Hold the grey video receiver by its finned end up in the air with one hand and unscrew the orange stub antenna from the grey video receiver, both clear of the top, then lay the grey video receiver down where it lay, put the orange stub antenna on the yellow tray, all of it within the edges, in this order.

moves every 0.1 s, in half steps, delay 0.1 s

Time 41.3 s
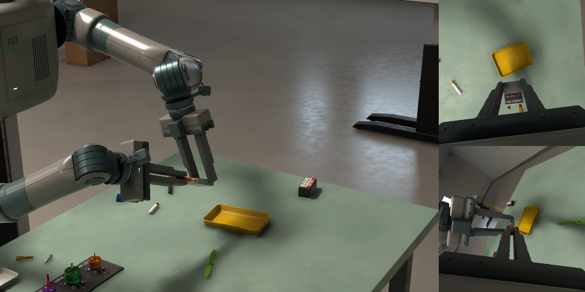C521 R475671641565541564504582443008e358677624 L487680657528595489576471441045e468635748

hold
hold
R500498502505504505500
R500498502530518529500
R499498504558534556500
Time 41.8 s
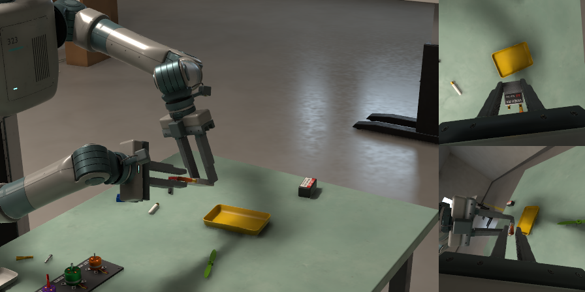C521 R475671641565541564502583445019e357677623 L487681658528595489576471441045e468635748

R499498504577548575500
R499498504586554582500
R499498504588556587500e504500503
R499498504590556587500
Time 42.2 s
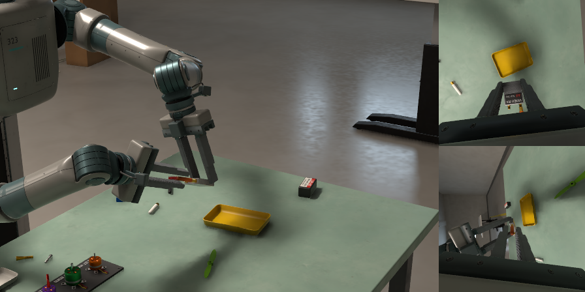C521 R475671641565541564456589488019e357677623 L487680658528595489576471441045e468635748

R501498504591556587500
R501500504591556587500
R501500504591556587500
R499498504586554584500e506498501
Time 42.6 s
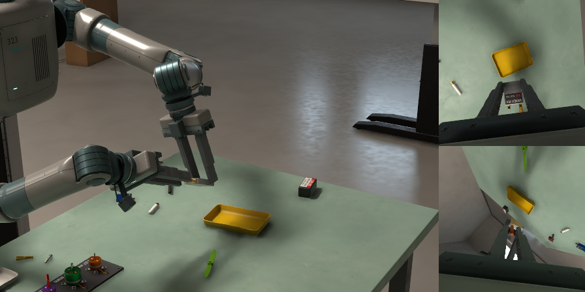C521 R475671641565540564424540551019e357676623 L487680658528595489576471441045e468635748

R499498504561538560500
R499498504533522534500
hold
R500498502504502503481
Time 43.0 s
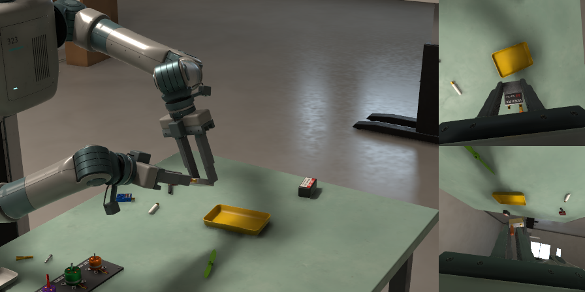C521 R476671641565541564428504570019e357676623 L487680658528595489576471441045e468635748

R500496502500500500500
hold
hold
R497496504495498495500
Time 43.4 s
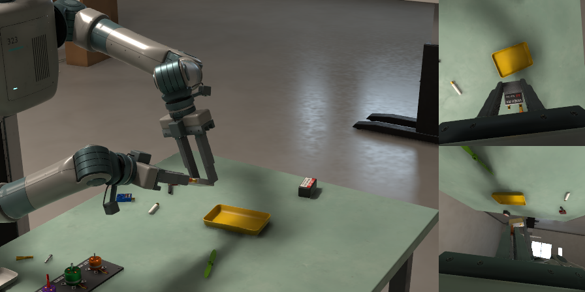C521 R476671641565541564429503570008e357676623 L487680657528595489576471442045e468635748

R497498504470482471500
R497498504444464445500
R498498502423450425500
R498496502412446415500
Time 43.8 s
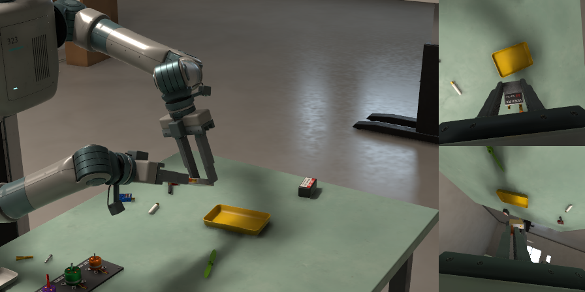C521 R475671641565541564424529558008e357677623 L487680658528595489576471441045e468635748

R498496502409444411500e508502503
R498496502409442411500
R498496502407442410500
R498496500407442410500
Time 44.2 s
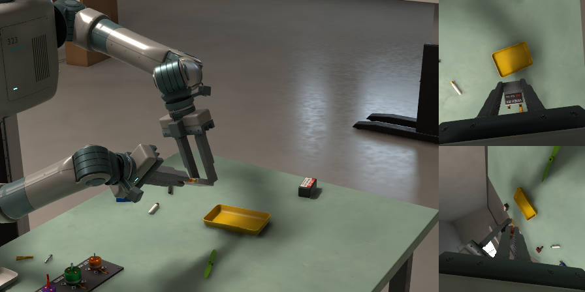C521 R475671641565541564443582506008e357677623 L487680657528595489576471441045e468635748

R496496499407442410500e508500503
R496494499412446415500
R496496499437462439500
R496496499465478466500
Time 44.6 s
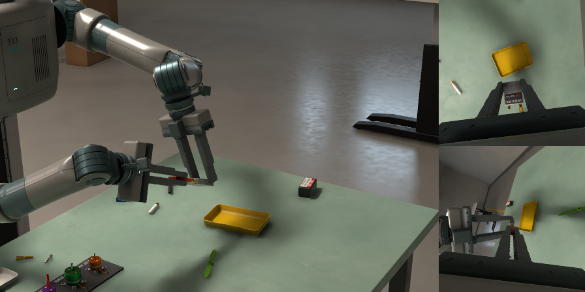C521 R475671641565541564495587450008e357677623 L487680657528595489576471441045e468635748

hold
R499498504
hold
hold
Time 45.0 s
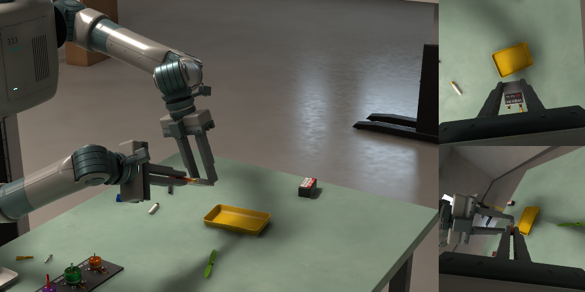C521 R475671641565541564506581442008e357677623 L487681658528595489576471441045e468635748

R496494499 L503498507
R491492494 L508500513
R483488489 L520502527502506498500
R480486485505504505500 L529502545505514497500e519510535
R484488487530520529500 L538502565509524493500
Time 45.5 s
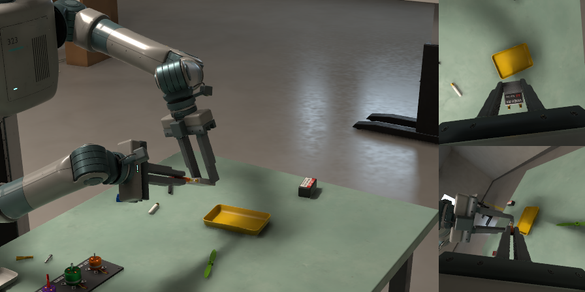C521 R474670639565541564506581442008e357676622 L488681659528595489575471441045e469635750

R489490494560538558500 L542504578512532490500
R494494499583550580500e502498498 L543506586516538488500
R496494499591556587500 L543510590518540489500
R496496499595558590500 L541514589518542489500
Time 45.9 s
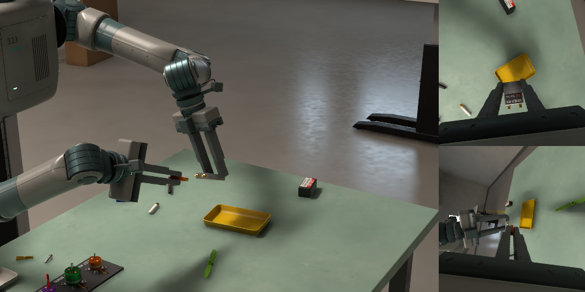C521 R472669638565541564476591467008e355675621 L495682670531594490563472428045e475636760

R498496502591556587500 L538518591520542489500
R512502512570544570500 L536522591520542489500
R532510525547528550500 L534526590520540489500
R553520539531518535500 L533534588520540489500
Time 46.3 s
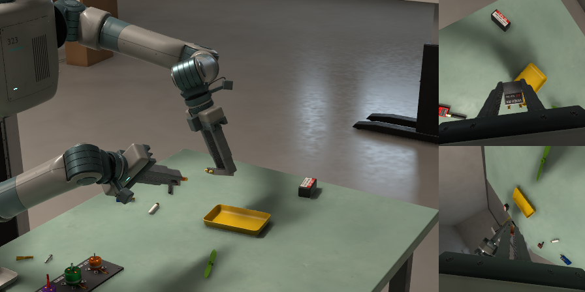C521 R472669637565541564433570524008e354675620 L501685685536593492541477412045e480636774

R565528547526516530500 L533542584520540489500
R570532554526516530500e567504537 L530550580522540489500e509516568
R572536556526516530500 L527556573522540489500
R572538556526516530500 L521564560522538491500
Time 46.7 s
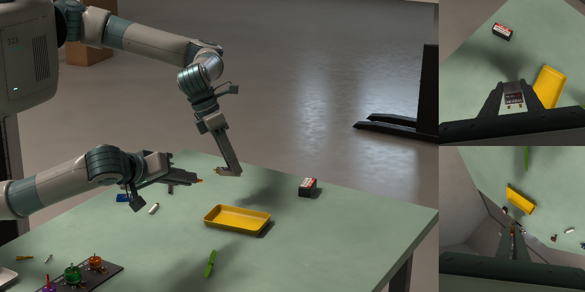C521 R482673644563542565424549542008e363675624 L507691698540591494519486403045e483637787

R572542554526516530500 L517568549520534491500
R570548554526518530500 L509564534515526492500
R567550551523518532500 L504558523511518496500
R560554546522516530500 L502546512507510497500
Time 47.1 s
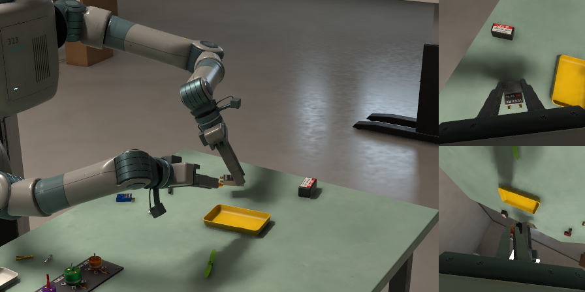C521 R494680653561543567421528554008e374675631 L510703707544590496498497400045e483640795

R550554540522516528500 L501534506502506498527
R538554530519514523500
R523548520515512521500 L498508502
R511534510
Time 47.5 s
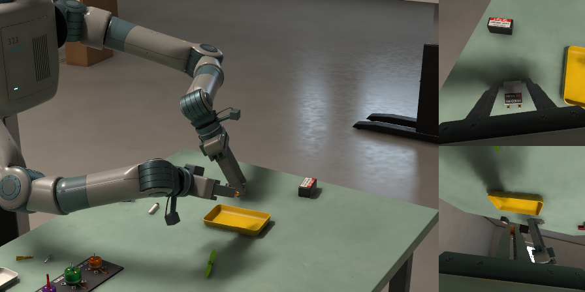C521 R503689660559545567423507563008e382674637 L511709709545589497493499400072e483643796

hold
hold
hold
R498498502
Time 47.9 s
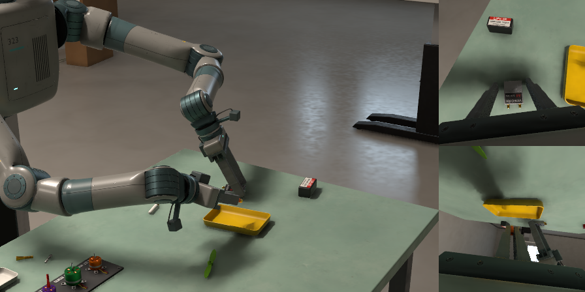C521 R505694661559546567425501566008e383675639 L511710709545589496493499400072e483643796

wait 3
L498496500
hold
hold
R502518502502500500500 L490482500
R505540505 L482464501
R507552507 L473442502
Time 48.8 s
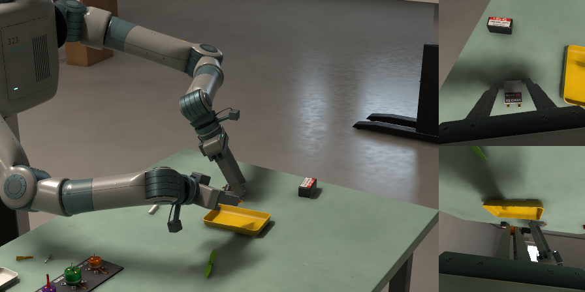C521 R505696661559545567425500566008e383675639 L510708708545589496493499400072e483643796

R507550509 L469426503
R505540507 L467416505
R501530506 L469414505
R499518504 L477420504
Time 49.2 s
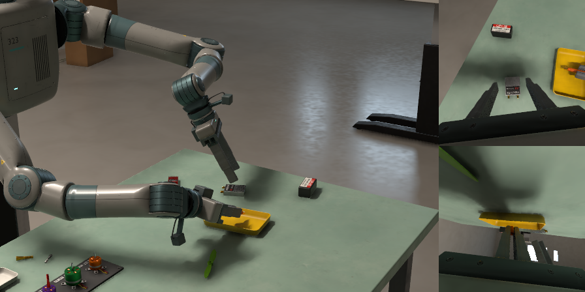C521 R506704662559545567425500566008e385676642 L505697709545589496493499400072e484638796

L483434503
L489456502
hold
hold
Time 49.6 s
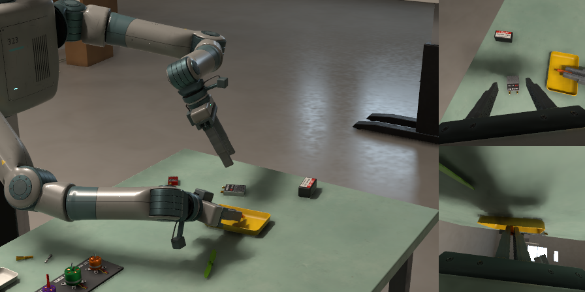C521 R506706663559545567425500566008e385677643 L503687709545589496493499400072e485632796

hold
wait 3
R496496499
Re509498507
hold
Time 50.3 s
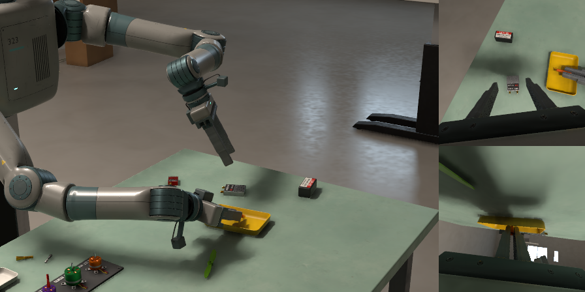C521 R506706663559545567425500566008e385677643 L503686709545589496493499400072e486631795

hold
hold
hold
R498498502500500500510
R498498502500500500509
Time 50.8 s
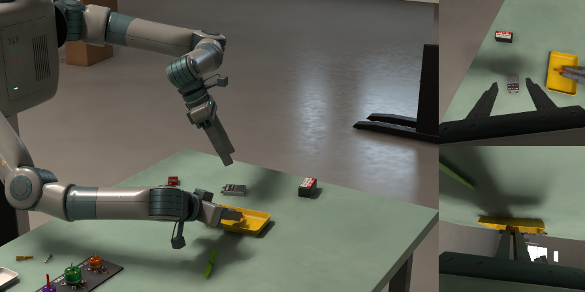C521 R506706663559545567425500566008e385677643 L503686709545589496493499400072e486631795

hold
hold
R498488500
R498470500
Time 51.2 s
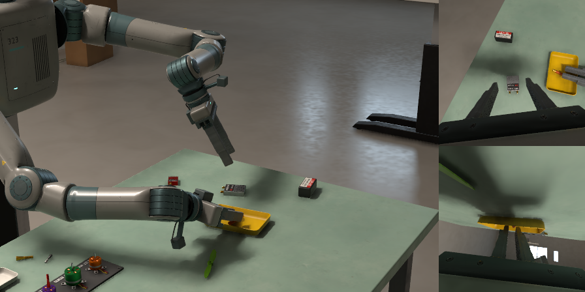C521 R506706663559545567425500566017e385677644 L503686709545589496493499400072e486631795

R495446495500500500540
R489424490500500500540
R482410483500500500525
R475404476
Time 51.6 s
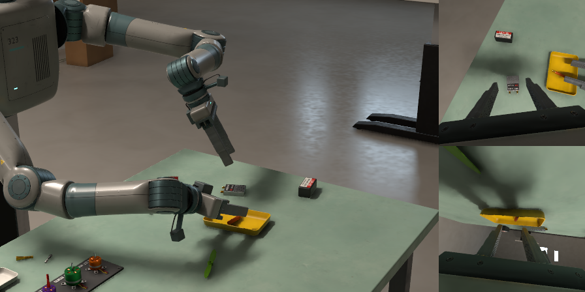C521 R506699662559545567425500566057e384676641 L503687709545589496493499400072e486631795

R472410473500500500500
R472422473
R477442480
hold
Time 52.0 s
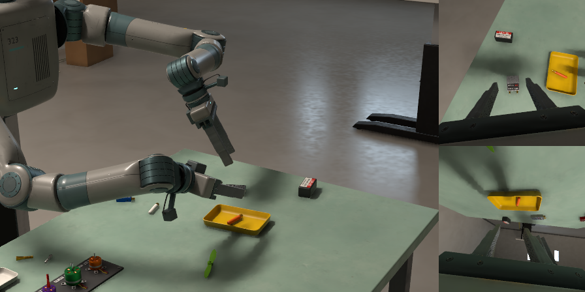C521 R502684658559546567425500566060e382672635 L503686709545589496493499400072e486631795

R493486495
hold
hold
hold
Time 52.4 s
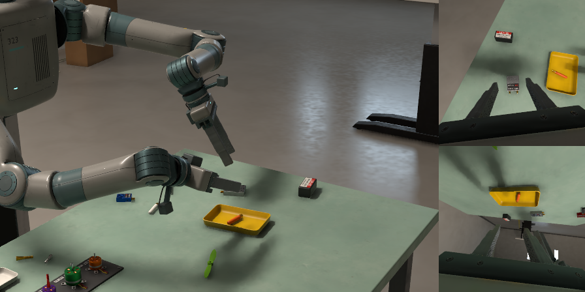C521 R500681656559545567425500566060e381671633 L503686709545589496493499400072e486631795

hold
hold
hold
hold
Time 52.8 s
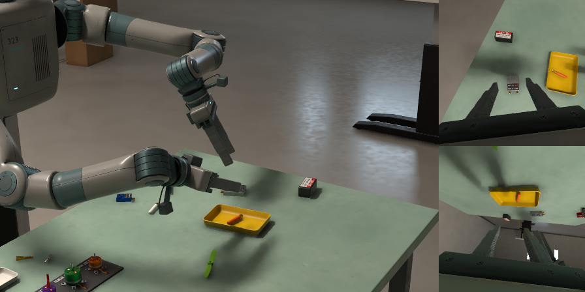C521 R500681656559545567425500566060e381671633 L503686709545589496493499400072e486631795

hold
hold
hold
hold
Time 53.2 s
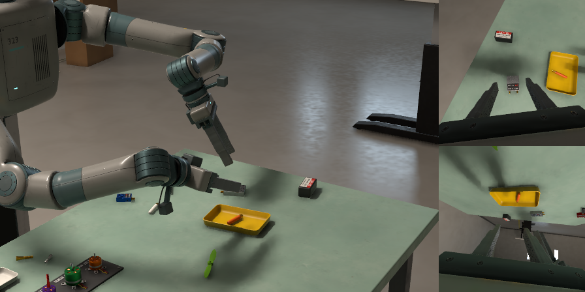C521 R500681656559545567425500566060e381671633 L503686709545589496493499400072e486631795

done
